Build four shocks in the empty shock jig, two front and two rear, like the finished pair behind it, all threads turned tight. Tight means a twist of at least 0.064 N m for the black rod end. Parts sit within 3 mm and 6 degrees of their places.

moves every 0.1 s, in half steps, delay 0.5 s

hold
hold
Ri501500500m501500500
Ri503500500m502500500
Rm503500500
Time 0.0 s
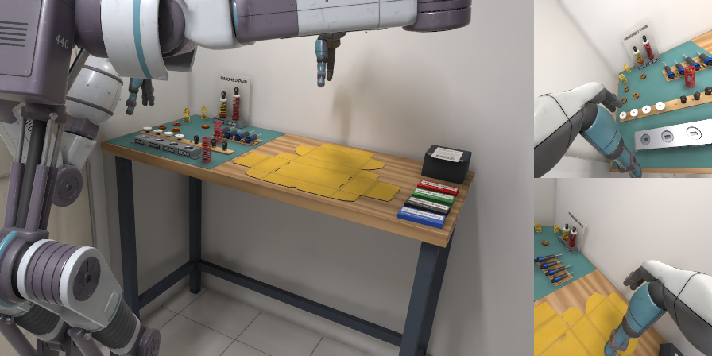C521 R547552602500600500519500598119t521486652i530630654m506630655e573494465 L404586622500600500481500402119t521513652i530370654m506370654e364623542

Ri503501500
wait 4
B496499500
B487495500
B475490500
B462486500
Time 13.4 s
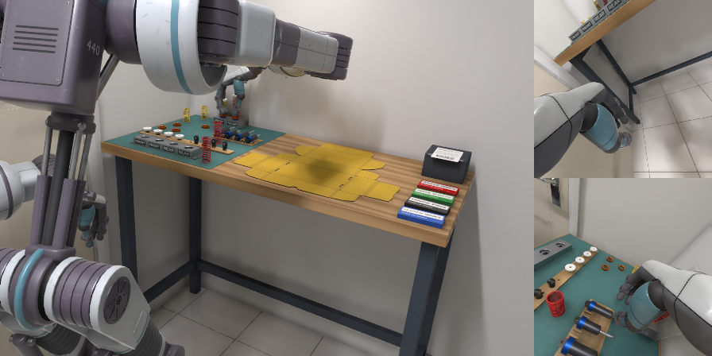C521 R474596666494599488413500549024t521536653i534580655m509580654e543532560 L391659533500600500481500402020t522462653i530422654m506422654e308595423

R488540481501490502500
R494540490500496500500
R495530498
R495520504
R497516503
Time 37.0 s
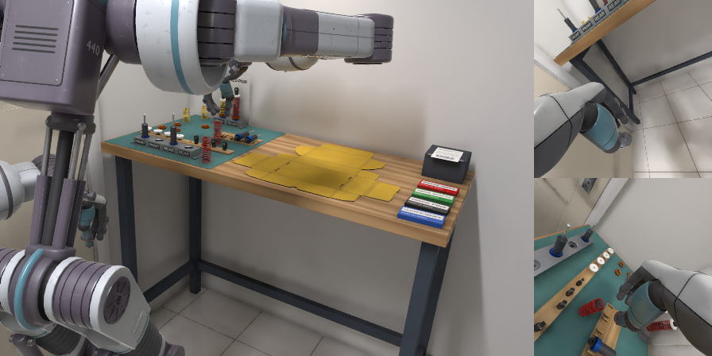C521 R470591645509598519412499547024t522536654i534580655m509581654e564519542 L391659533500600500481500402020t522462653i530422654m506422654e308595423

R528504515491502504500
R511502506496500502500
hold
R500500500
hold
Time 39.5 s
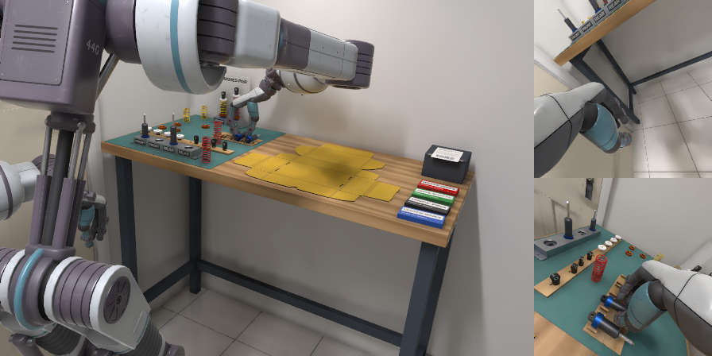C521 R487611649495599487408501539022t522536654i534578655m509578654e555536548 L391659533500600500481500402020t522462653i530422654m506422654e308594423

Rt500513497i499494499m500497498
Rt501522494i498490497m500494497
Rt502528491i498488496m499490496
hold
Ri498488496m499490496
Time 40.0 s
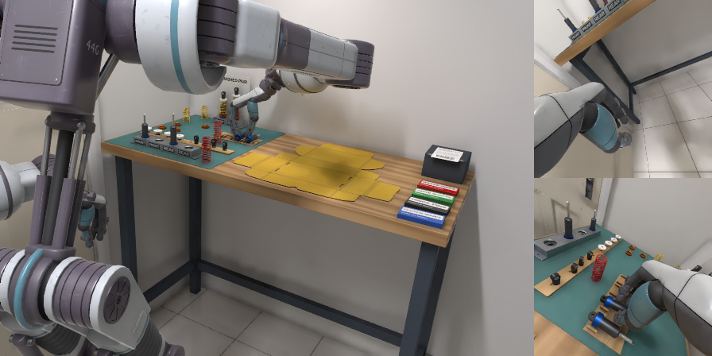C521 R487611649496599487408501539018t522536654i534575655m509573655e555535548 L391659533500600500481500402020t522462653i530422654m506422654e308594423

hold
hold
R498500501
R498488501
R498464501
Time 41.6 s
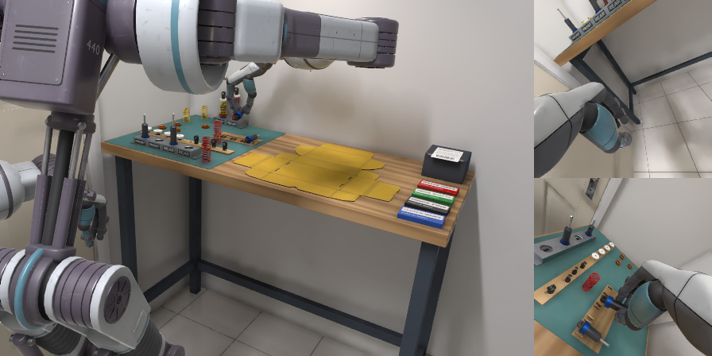C521 R485588647508599514409501541014t522539653i534573655m509573654e566521540 L391659533500600500481500402020t522462653i530422654m506422654e308594423

R447504433534502484500e504538490
R447504435534502484500e498548496
R447502435536502483500e491556504
R447504435536504483500e483560511
R447504435536504483500e473564520
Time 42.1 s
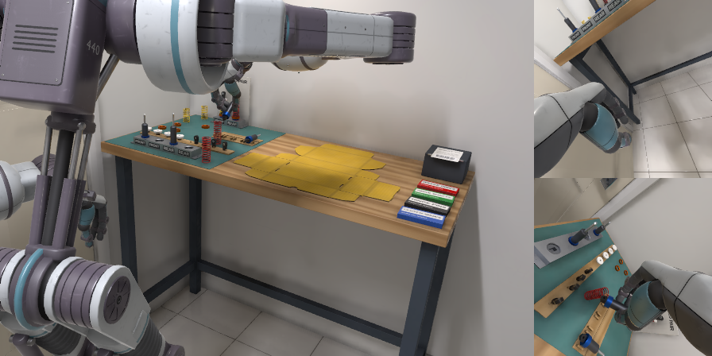C521 R474585633522587544410501543014t522539653i534573655m509573654e573517530 L391659533500600500481500402020t522462653i530422654m506422654e308594423

R448506437536502483500e465568525
R450508436535502481500e457570533
R451508440535504481500e450570536
R454516446534504482500
R462526455533504480500
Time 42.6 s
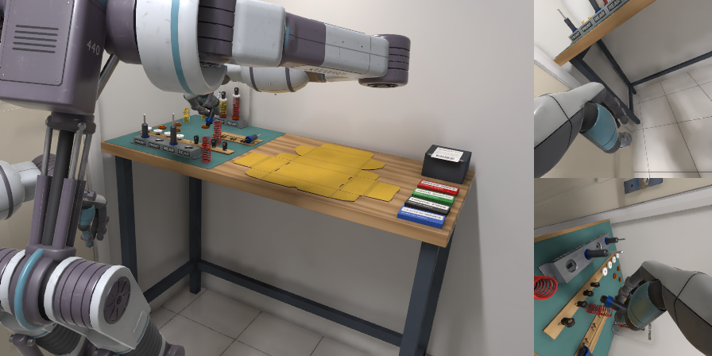C521 R461585616535565567411500546014t522539653i534573655m509573654e572530530 L391659533500600500481500402020t522462653i530422654m506422654e308595423

R474542469531504481500
R487552484528502484500e464558506
R495546493521500487500
R498530496511500491500
R499512498
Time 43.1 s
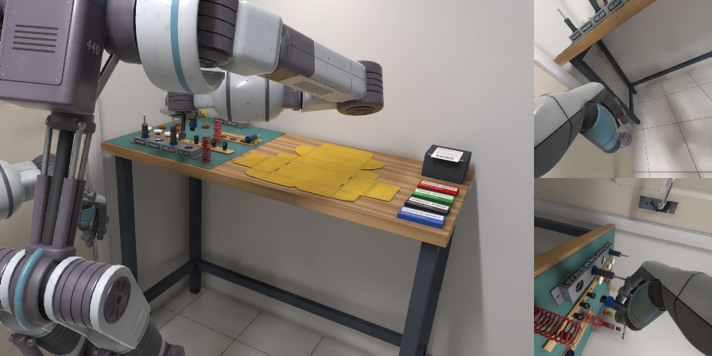C521 R449586601545535582412499548014t522539653i534573655m509573654e561548537 L391659533500600500481500402020t522462653i530422654m506422654e308594423

hold
hold
Rt503525492i498487495m499489495
hold
hold
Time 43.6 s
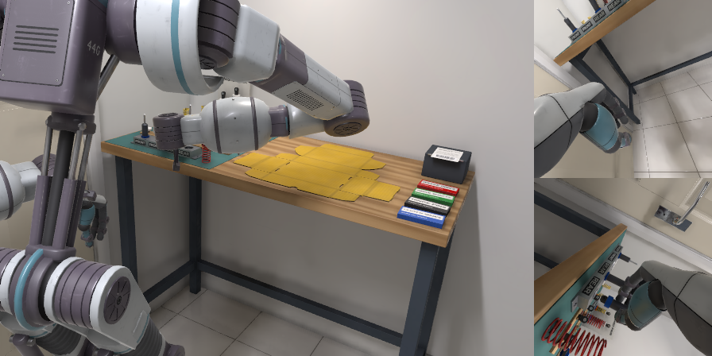C521 R446595598549514586413500550014t522539653i534573655m509573654e553562539 L391659533500600500481500402020t522462653i530422654m506422654e308595423

R501506497502488499500
R502512495501476497500
R506516493499472498500e546460470
R504516494499474498500e541462474
R503516497499482498500e525478481
R501516497e511496491
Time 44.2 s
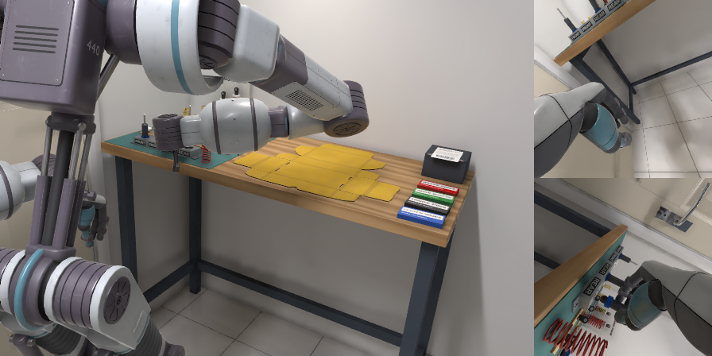C521 R446595598549514586413501550014t522539653i534573655m509573654e553562539 L391659533500600500481500402020t522462653i530422654m506422654e308595423

R498510501e501502497
R498510501e497504499
R500506500e497502499
Re500502500
hold
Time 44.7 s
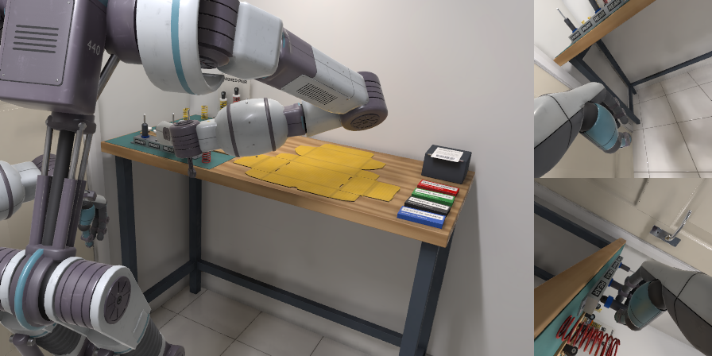C521 R446599597531513594405502531014t522539653i534573655m509573654e562555532 L391659533500600500481500402020t522462653i530422654m506422654e308594423

R500500500
hold
R500506500
R500510500
R500514500
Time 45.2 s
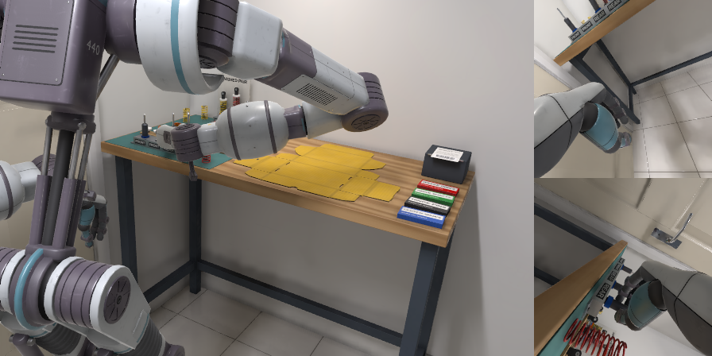C521 R446601597531513594405502531014t522539653i534573655m509573654e562556532 L391659533500600500481500402020t522462653i530422654m506422654e308594423

R500512500t502519494i498490496m499492496
R500508500t501506499i499497499m500497499
Rt500499500i500501500m500501500
hold
Ri500501500m500501500
Rt501500500i500501500m500501500
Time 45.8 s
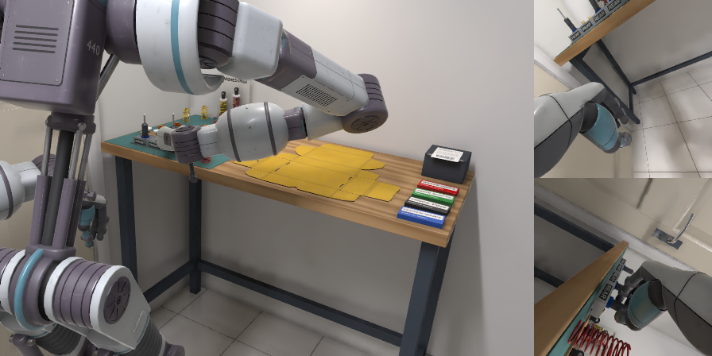C521 R446603597531513594405502531014t522539653i534573655m509573654e562557532 L391659533500600500481500402020t522462653i530422654m506422654e308595423

Rt501498500i500503500m500503500
Rt501495500i500507500m500507500
Rt500496500i500506500m500506500
Rt499499500i500503500m500503500
Rt499502500
hold
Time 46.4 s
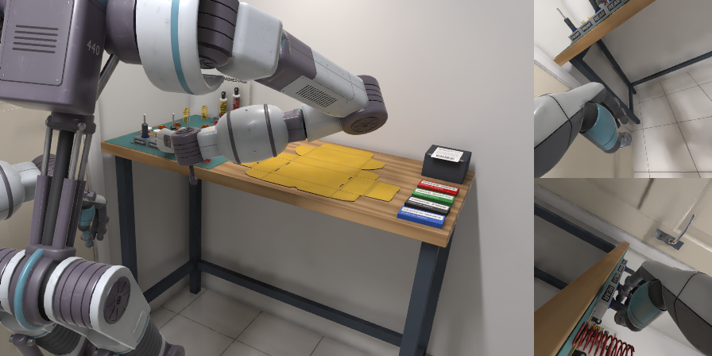C521 R446604597531513594405502531019t521536654i534575655m509575655e561557532 L391659533500600500481500402020t522462653i530422654m506422654e308595423

hold
R495484489
R493464477e502490504
R487444469498500501500e500484511
R480432472494502502500t500501500i500499500e491482521
R460422497483504507500e472472548
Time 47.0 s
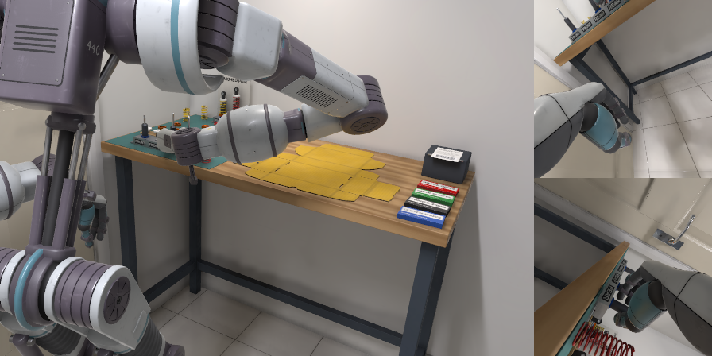C521 R446604597531513594405502531026t521534654i534581655m509581655e562557532 L391659533500600500481500402020t522462653i530422654m506422654e308595423

R444416527472506511500e453454576
R440420544464506513500e449442582
R453428548464506513500e461434568
R484444550464506513500
R520462553462506513500
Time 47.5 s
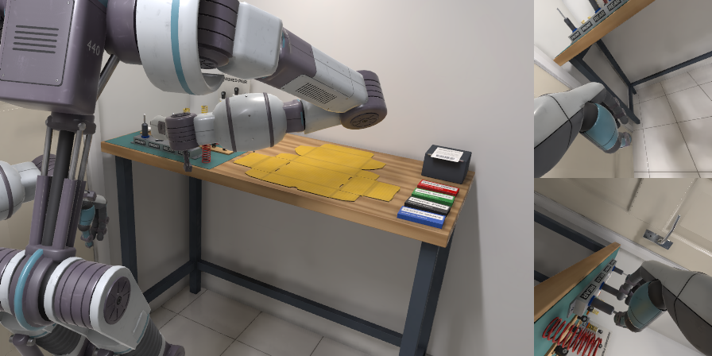C521 R442592591531517594405502531025t521535654i534580655m509581655e561555534 L391659533500600500481500402020t522462653i530422654m506422654e308595423

R557482559463506515500
R581498564464506517500e571442441
R595508567464506517500e571446432
R597510568463506515500e561446438
R597512566463506515500e548452448
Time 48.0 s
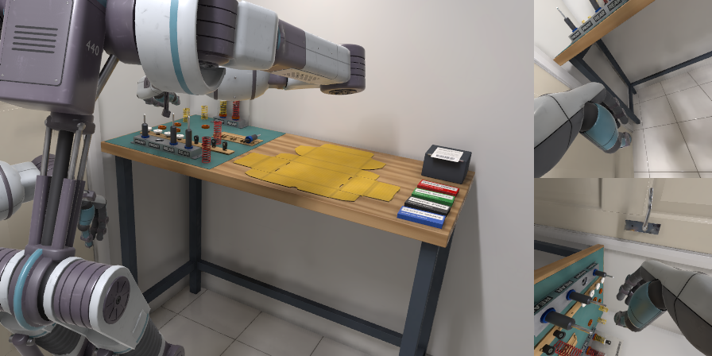C521 R432575603532548582407502536024t521536654i534580655m509581655e552539550 L391659533500600500481500402020t522462653i530422654m506422654e308595423

R595508567464506517500e538456456
R597508566465506519500e529462464
R597510568464506517500
R597512566466506516500
R595510567466506518500
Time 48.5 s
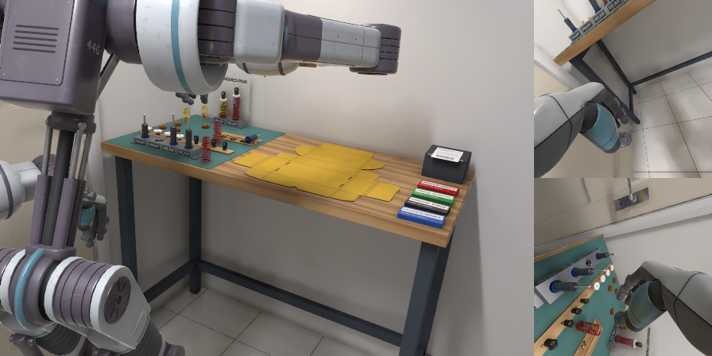C521 R454576618528576559409502541024t521536654i534580655m509581655e567524537 L391659533500600500481500402020t522462653i530422654m506422654e308594423

R595512567465506519500
R592514566465506519500
R583522559466506518500
R569532552466506518500
R546552533468506517500e468530537
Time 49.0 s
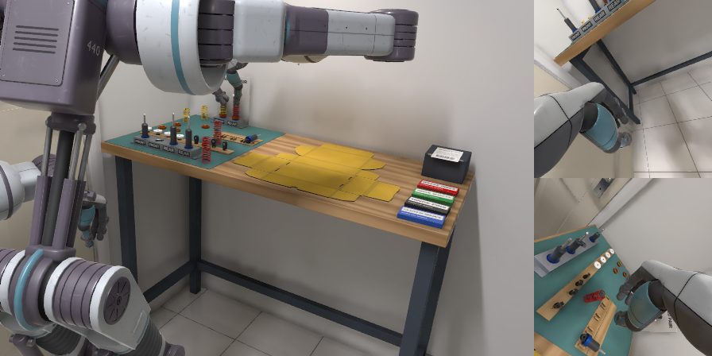C521 R479579635516594531411501545024t521536654i534580655m509581655e573516530 L391659533500600500481500402020t522462653i530422654m506422654e308595423

R523566519473506513500
R509558507482504508500
R503538503491502504500
R503514501496502502500
hold
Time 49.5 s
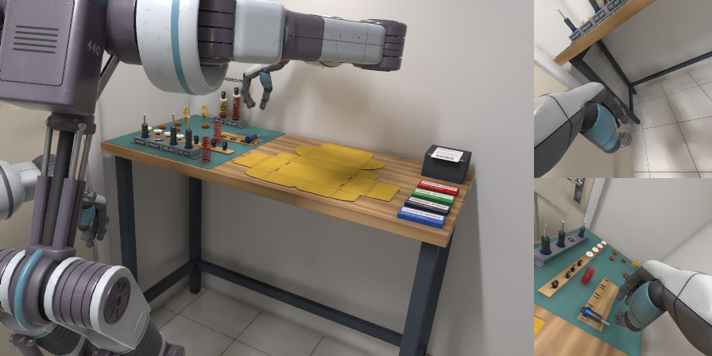C521 R500585649499600500413499549024t521536654i534580655m509581655e569522536 L391659533500600500481500402020t522462653i530422654m506422654e308595423

hold
hold
hold
R489520485
R481542471502498499500
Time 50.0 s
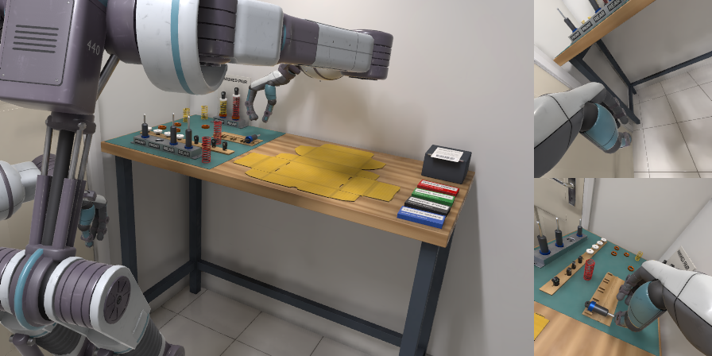C521 R502596650492599488414500552024t521536654i534580655m509581655e563528541 L391659533500600500481500402020t522462653i530422654m506422654e308595423

R479554465e512518482
R481548471e509514485
R488544481e503518492
R495542493e497520499
R499534498e494516502
R498524501
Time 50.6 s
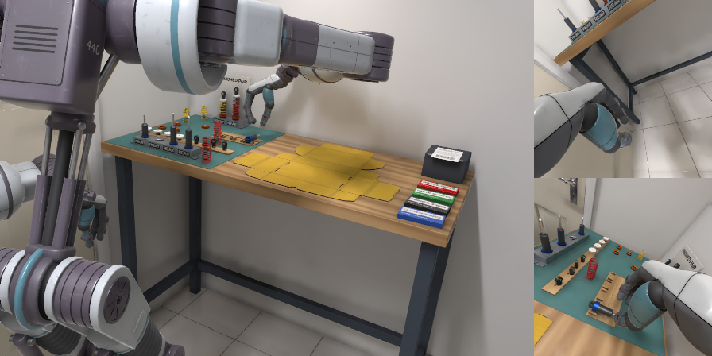C521 R499600647493599488414500551024t521536654i534580655m509581655e565530540 L391659533500600500481500402020t522462653i530422654m506422654e308594423

R500510500
R502510499
Rt500505500i500496500m500498501
Rt500507500i500494500m500496501
Ri500494500
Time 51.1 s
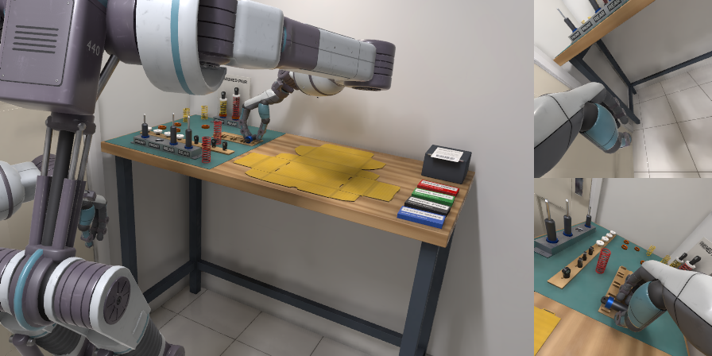C521 R497611643493599488414500551024t521536654i534580655m509580654e565534538 L391659533500600500481500402020t522462653i530422654m506422654e308595423

Rt500502499i500494500m500496500
Ri500499499m500495500
hold
Rm500499500
Rt501513497i499494499m500499499
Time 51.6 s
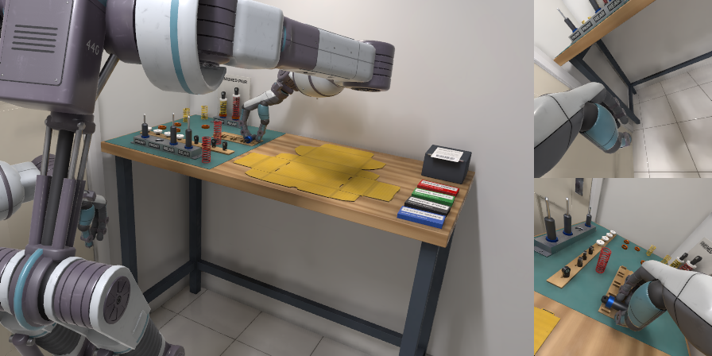C521 R497611643493599489414500551021t521537654i534577655m509579654e565535538 L391659533500600500481500402020t522462653i530422654m506422654e308594423

Rt502522494i498489498m500495498
Rt502528491i498486496m499491496
hold
hold
R498498501
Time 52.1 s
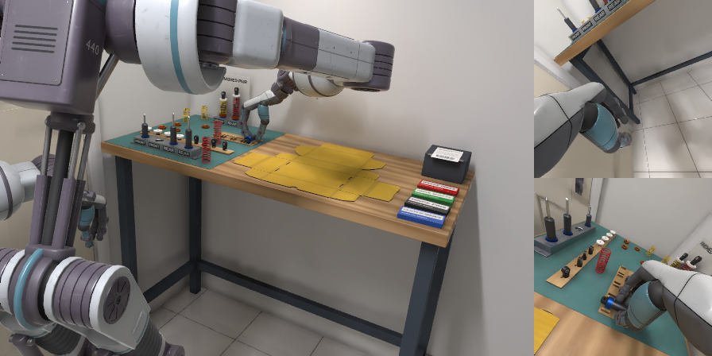C521 R497611643493599489414500551018t521536654i534574654m509574654e565535538 L391659533500600500481500402020t522462653i530422654m506422654e308594423

R498486501
R498460501
R497434499506498498500e514466492
R498414494516498491500t503522493i497488496m500492497e526448479
R494406492526500485500t503520494i497489496m500492497e533440469
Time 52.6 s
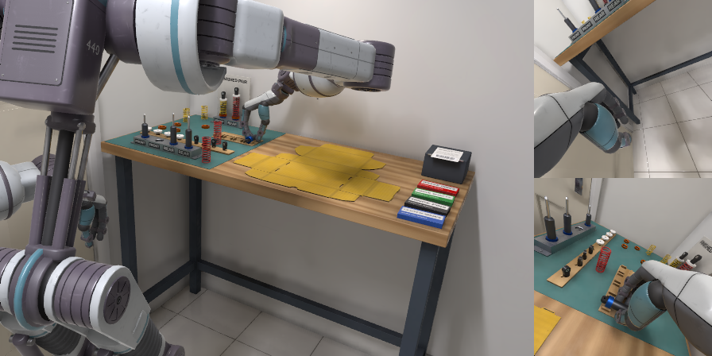C521 R497611643493599489414500551014t522539653i535573655m509574653e565535538 L391659533500600500481500402020t522462653i530422654m506422654e308594423

R477412486532500483500t504522493i497488496m500491497e530442468
R456434477534500482500t504524492i497487495m499490496
R434458471534500482500
R418474464534500482500
R410486459533498480500
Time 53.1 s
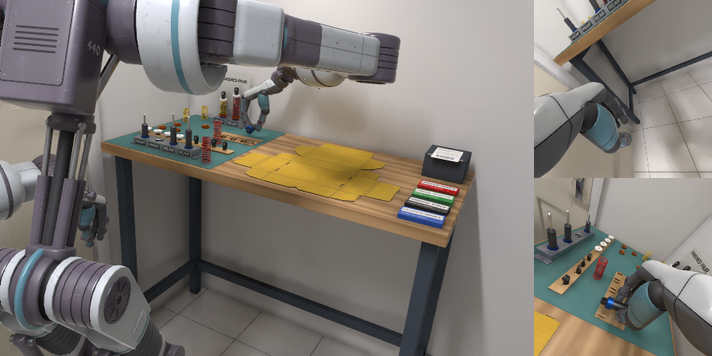C521 R497600643496600493414500550014t520539653i535572655m509575654e568528536 L391659533500600500481500402020t522462653i530422654m506422654e308595423

R405488459533498480500
R401490459534500482500e478510531
R400490457534500482500e472522537
R401490459534500482500e462532548
R402490461534500482500e450536557
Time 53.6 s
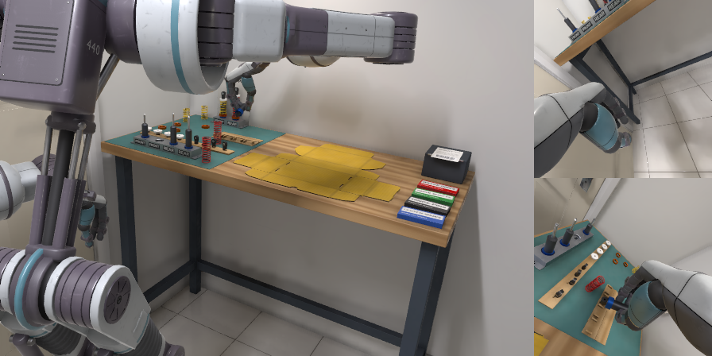C521 R484584638514596523414500551014t520539653i533573655m509575654e573517530 L391659533500600500481500402020t522462653i530422654m506422654e308594423

R402494461535498479500e438540565
R402490461535498479500e426538572
R403494458534500482500e414540574
R403496460534500482500e404538576
R411500463535500479500e397538571
